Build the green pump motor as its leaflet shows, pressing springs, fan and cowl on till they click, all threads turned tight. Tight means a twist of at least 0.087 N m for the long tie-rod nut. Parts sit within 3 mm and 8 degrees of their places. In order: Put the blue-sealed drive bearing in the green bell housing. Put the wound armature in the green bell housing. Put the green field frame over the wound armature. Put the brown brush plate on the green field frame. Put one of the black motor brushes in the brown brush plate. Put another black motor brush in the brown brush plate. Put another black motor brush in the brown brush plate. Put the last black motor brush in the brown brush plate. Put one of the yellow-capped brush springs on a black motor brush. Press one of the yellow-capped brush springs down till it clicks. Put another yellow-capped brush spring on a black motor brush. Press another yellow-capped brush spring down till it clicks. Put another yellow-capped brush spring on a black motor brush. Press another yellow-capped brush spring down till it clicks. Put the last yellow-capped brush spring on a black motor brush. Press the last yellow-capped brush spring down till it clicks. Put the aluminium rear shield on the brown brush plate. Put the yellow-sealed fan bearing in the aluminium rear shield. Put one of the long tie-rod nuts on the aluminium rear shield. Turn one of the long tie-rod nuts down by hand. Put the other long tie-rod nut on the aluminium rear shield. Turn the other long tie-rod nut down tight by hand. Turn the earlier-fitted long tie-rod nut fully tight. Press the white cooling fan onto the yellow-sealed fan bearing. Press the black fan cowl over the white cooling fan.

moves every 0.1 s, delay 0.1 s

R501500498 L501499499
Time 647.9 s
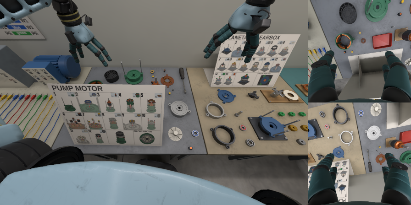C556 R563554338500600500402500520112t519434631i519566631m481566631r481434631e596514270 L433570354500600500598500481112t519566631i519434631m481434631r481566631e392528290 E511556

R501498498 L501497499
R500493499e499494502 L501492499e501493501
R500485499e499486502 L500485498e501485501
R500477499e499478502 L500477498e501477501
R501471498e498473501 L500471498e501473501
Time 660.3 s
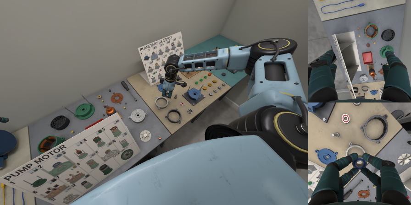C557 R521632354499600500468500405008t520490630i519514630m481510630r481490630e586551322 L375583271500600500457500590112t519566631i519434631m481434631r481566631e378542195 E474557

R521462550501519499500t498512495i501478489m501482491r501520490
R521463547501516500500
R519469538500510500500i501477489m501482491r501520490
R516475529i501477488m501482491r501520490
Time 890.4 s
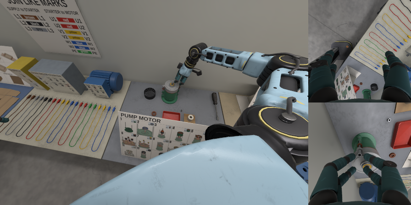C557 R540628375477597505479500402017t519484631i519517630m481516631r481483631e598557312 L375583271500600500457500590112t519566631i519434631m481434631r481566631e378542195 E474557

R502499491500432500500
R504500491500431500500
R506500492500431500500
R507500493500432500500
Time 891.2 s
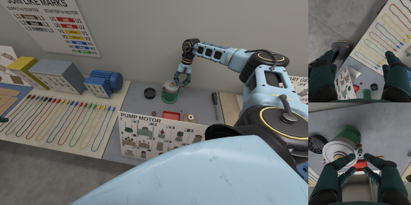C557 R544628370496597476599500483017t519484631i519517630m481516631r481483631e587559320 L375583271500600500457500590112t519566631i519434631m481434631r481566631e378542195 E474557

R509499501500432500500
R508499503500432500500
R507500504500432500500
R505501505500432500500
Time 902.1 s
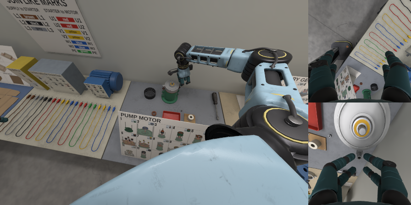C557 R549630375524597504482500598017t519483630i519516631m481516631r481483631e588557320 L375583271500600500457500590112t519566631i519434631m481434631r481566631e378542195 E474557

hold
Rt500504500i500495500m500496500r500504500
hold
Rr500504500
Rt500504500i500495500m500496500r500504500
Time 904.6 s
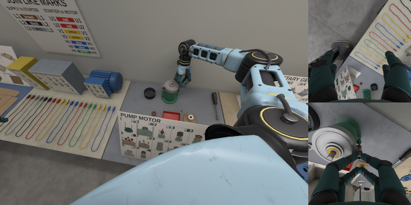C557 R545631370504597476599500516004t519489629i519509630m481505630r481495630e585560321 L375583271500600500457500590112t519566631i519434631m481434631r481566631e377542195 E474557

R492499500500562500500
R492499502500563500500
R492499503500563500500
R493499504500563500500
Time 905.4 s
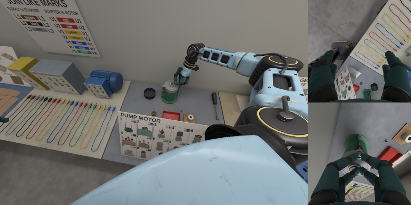C557 R540631373477597494523500403004t519489629i519509630m481505630r481495630e594559315 L375583271500600500457500590112t519566631i519434631m481434631r481566631e377542196 E474557

R501499508500563501500
R502499507501563500500
R503499507501563500500e504496497
R505499506500563500500e502495499
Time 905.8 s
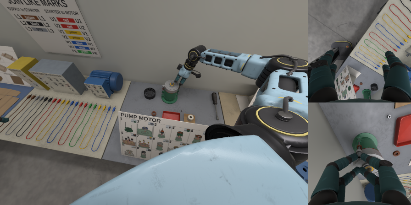C557 R540631376479597512451500413004t519489629i519509630m481505630r481495630e598558312 L375583271500600500457500590112t519566631i519434631m481434631r481566631e377542196 E474557

R506499505500563500500
R507499504500563500500
R508499502500563500500
R508499500500563500500
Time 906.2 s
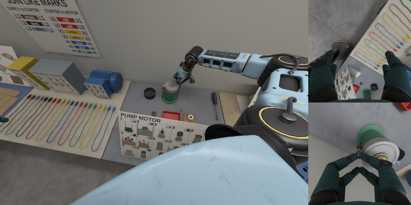C557 R543631378492597522405500469004t519489630i519509630m481505630r481495630e598557312 L375583271500600500457500590112t519566631i519434631m481434631r481566631e378542196 E474557

R508499499500560499500
R506499499501542499500
R504499499501523499500
hold
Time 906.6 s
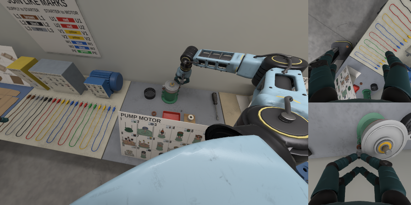C557 R546631378507597523405500530004t519489630i519509630m481505630r481495630e596558314 L375583271500600500457500590112t519566631i519434631m481434631r481566631e378542195 E474557

R501499499500502500500
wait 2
Rt500507497i500487494m500489494r500512494
Rt500500501i500501500m500499500r500499500
Rt500498500i500502500m500502500r500498500
Rt500496500i500504500m500504500r500496500
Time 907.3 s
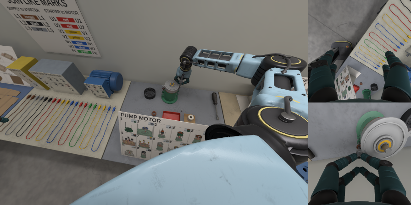C557 R546631378508597523406500534006t519488630i519510631m481506630r481494630e595558314 L375583271500600500457500590112t519566631i519434631m481434631r481566631e378542195 E474557

hold
Rt500498500
Rt500501500i500503500m500506500r500494500
Rt500500501m500506501r500494501
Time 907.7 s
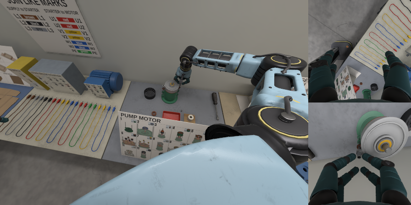C557 R546631378508597523406500534013t519484630i519513631m481509630r481491630e595558314 L375583271500600500457500590112t519566631i519434631m481434631r481566631e378542195 E474557

R499499499500488500500r500494501
R496497499500466500500i500502501m500503501
R494495499500447500500
R493495498500436500500
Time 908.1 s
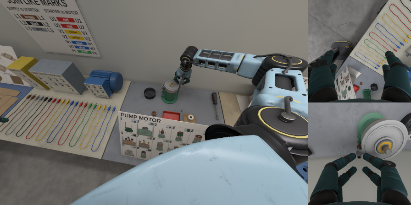C557 R545630378505597523402500521015t519484631i519515631m481515631r481484631e596558314 L375583271500600500457500590112t519566631i519434631m481434631r481566631e378542195 E474557

R493496497500433501500t500499500m500501500
R494498496500432501500
R494499495500432501500e501497499
R495499493501432500500e497499503
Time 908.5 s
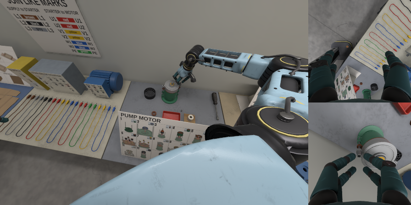C557 R542629378487597520415500447017t519484631i519517631m481516631r481484631e599557311 L375583271500600500457500590112t519566631i519434631m481434631r481566631e378542196 E474557

R496499492501432500500e493500507
R498499491501432500500e491502508
R499499491500432500500
R501499491500432500500
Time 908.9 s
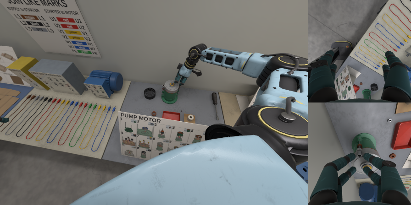C557 R540629375477597505479500402017t519483631i519517631m481516631r481484631e597557312 L375584271500600500457500590112t519566631i519434631m481434631r481566631e378542195 E474557

R502500491500431500500
R504500491500431501500
R505500492500432501500
R507499493500432500500
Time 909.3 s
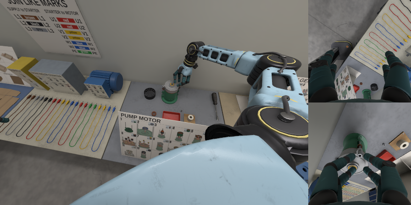C557 R541630372480597486557500418017t519483631i519517631m481516631r481484631e592559317 L375584271500600500457500590112t519566631i519434631m481434631r481566631e378542195 E474557

R508499495501432500500
R508499497500432500500e484498510
R508499498500432500500
R509499500500432500500
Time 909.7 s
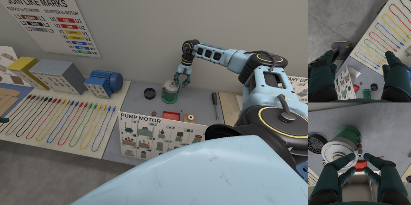C557 R544630370496597476599500484017t519483631i519517631m481516631r481484631e587560320 L375584271500600500457500590112t519566631i519434631m481434631r481566631e378542195 E474557

R508499502500432500500
R508500503500432500500
R507500505500432500500
R506501506500432500500
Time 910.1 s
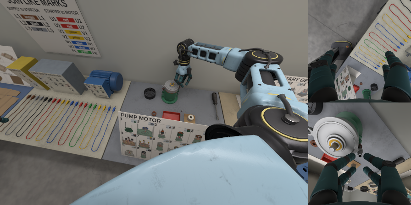C557 R547629371514597481580500560017t519483631i519517631m481516631r481484631e585559322 L376583271500600500457500590112t519566631i519434631m481434631r481566631e378542195 E474557

R504502507500432500500
R502504507500433500500
R501504505500445500500
R501503503500466500500
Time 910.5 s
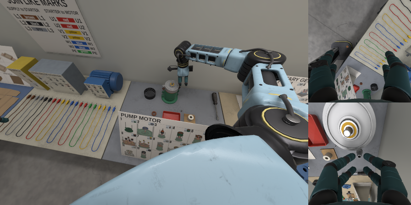C557 R549630374524597497512500599017t519483631i519517631m481516631r481484631e586559321 L376583271500600500457500590112t519566631i519434631m481434631r481566631e378542195 E474557

hold
hold
hold
hold
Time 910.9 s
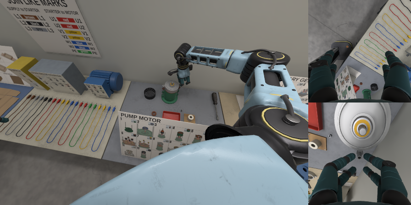C557 R549631375524597504482500598017t519483631i519517631m481516631r481484631e588558320 L375583271500600500457500590112t519566631i519434631m481434631r481566631e378542195 E474557

Rt500505500i500494500m500495500r500505500
hold
Rt500505500i500494500m500495500r500505500
Rt500505500i500494500m500495500r500505500
Rt499500500i500499499m500495500r500505500
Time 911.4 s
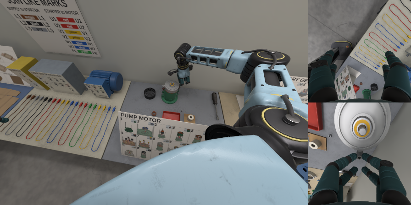C557 R549631375524597504482500598008t519488631i519512632m481512631r481488631e588558320 L375583271500600500457500590112t519566631i519434631m481434631r481566631e378542195 E474557

Rm500495500r500505500
Rm500495500r500505500
Rt500508497i500488496m500492496r500508496
Rt500515494i500479490m500484490r500517490
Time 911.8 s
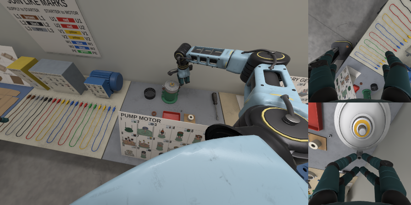C557 R549631375524597504483500598008t518487631i519512631m481507631r481493632e588558320 L375583271500600500457500590112t519566631i519434631m481434631r481566631e378542195 E474557

Rt500519491i500473486m500477485r500523485
R501499497501511500500
R501499495501531500500m500479487e493497505
R500499493500549500500t500517492e490499506
R499498492500559500500
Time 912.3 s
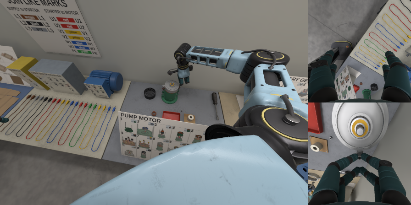C557 R549631374524597501495500600004t518490631i519510631m481505630r481495630e587558320 L375583271500600500457500590112t519566631i519434631m481434631r481566631e378542195 E474557

R498499492500562500500
R496499492500563500500
R495499493500563500500
R494499494500563500500
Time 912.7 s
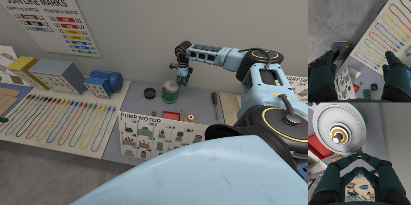C557 R548631372519597485562500579004t518490631i519510631m481505630r481495630e585559322 L376583271500600500457500590112t519566631i519434631m481434631r481566631e378542195 E474557

R493499495500563500500
R493499496500563500500
R492499498500563500500
R492498499500563500500
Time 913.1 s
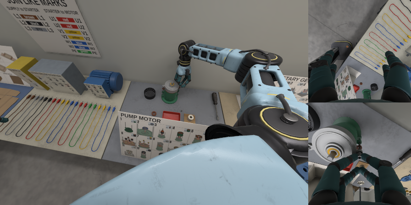C557 R545631370504597476599500516004t518490631i519510631m481505630r481495630e585560321 L375583271500600500457500590112t519566631i519434631m481434631r481566631e378542195 E474557

R492499501500563500500t501516492i499473485
R493499502500563500500e514496491
R494499504500563500500
R495498505500563500500
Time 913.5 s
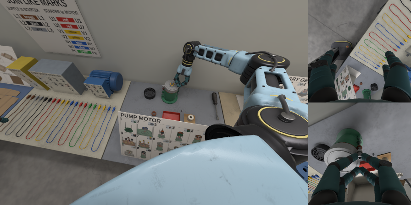C557 R542631371487597480583500444004t519490631i519510631m481505630r481495630e589560318 L375583271500600500457500590112t519566631i519434631m481434631r481566631e377542195 E474557

R496499506500563500500
R497498506501563500500
R499498507501563500500
R500498507500563501500
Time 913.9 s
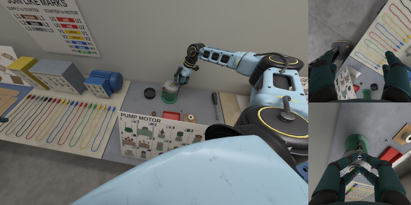C557 R540631373477597494523500403004t519490631i519510631m481505630r481495630e595559315 L375583271500600500457500590112t519566631i519434631m481434631r481566631e378542195 E474557

R502498507500563501500
R503498506500563501500
R504499506500563500500
R506499505500563500500
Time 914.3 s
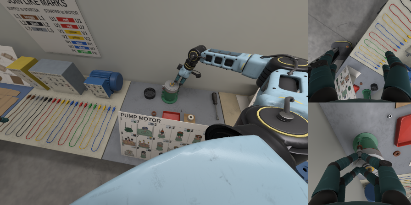C557 R541631376479597512451500413004t519490631i519510631m481505630r481495630e598558312 L375583271500600500457500590112t519566631i519434631m481434631r481566631e378542195 E474557

R506498504500563500500e497498503
R507498502500563500500e494498506
R508498501500563500500
R508498499500564500500
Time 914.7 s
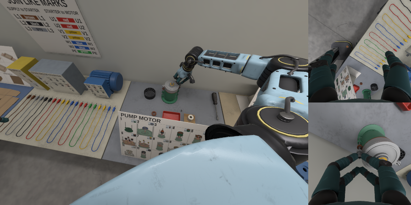C557 R543631378493597523405500469004t519490631i519510631m481505630r481495630e598558312 L375583271500600500457500590112t519566631i519434631m481434631r481566631e378542195 E474557

R506498498500553500500
R504498498501533500500
hold
hold
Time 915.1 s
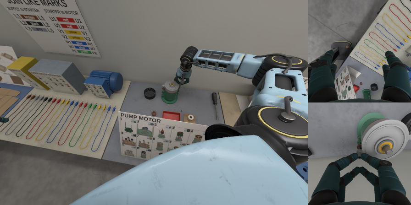C557 R546631378507597523405500531004t519490631i519510631m481505630r481495630e595558314 L375583271500600500457500590112t519566631i519434631m481434631r481566631e378542195 E474557

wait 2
Rt500509496i500486493m500489494r500511494
Rt499500500i500501500m500499500r500499500
Rt500498500i500502500m500502500r500498500
R500499499t500496500i500504500m500504500r500496500
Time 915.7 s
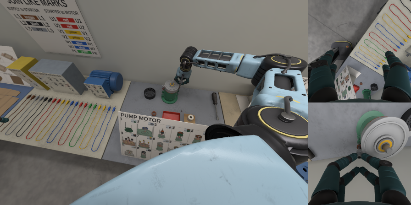C557 R546631378508597523406500534007t519488631i519511632m481506630r481493630e595558314 L375583271500600500457500590112t519566631i519434631m481434631r481566631e378542195 E474557

Rt500494500i500506500m500508500r500493500
Rm500508500r500492500
Rt500498500i500504500m500506501
Rm500504501
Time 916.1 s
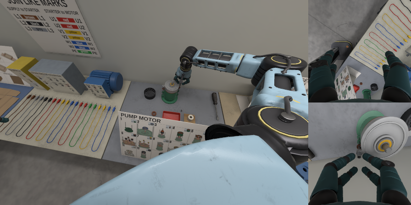C557 R546631378508597523406500534016t519482631i519514631m481514630r481486630e595558314 L375583271500600500457500590112t519566631i519434631m481434631r481566631e378542195 E474557

R499498499500487500500i500504500r500498501
R496496499500465500500
R493495499500445500500i500504500
R492495498500434500500i500501500
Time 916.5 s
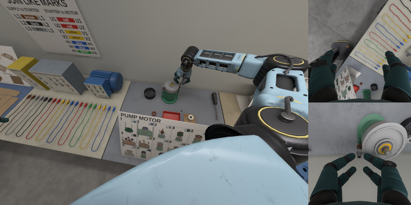C557 R545630378503597524401500512019t519483631i519517631m481516631r481484631e596558313 L375583271500600500457500590112t519566631i519434631m481434631r481566631e378542195 E474557

R493496497500431500500i500499500
R494498495500430500500
R494499494500429500500
R495499493501429500500e497499503
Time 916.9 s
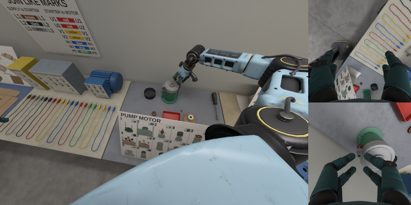C557 R542629377485597518423500436018t519483631i519517631m481516631r481483631e599557311 L375583271500600500457500590112t519566631i519434631m481434631r481566631e378542195 E474557

R496499492501429500500e493499507
R498499491501429501500
R500499490500429500500
R502499490500429500500
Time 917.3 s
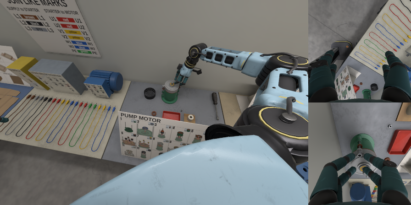C557 R540629375476597501496500400018t519483631i519517631m481516631r481484631e597557313 L375583271500600500457500590112t519566631i519434631m481434631r481566631e378542195 E474557

R503499491500429500500
R505499492500429500500
R506499493500429500500
R507499494500429500500
